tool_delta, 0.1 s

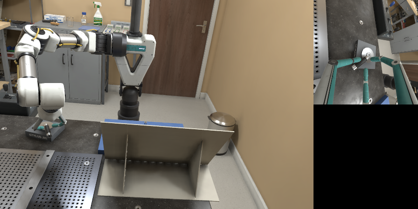R -389 600 920, -33 75 57, 54 -35 77, 36, tips 0 -24 200, 21 12 200, -21 12 199. Base. Camera 680, 5 45 89, 99 -11 0

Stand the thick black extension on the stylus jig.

R496498496497507502499i500500500m500500500 B500500500
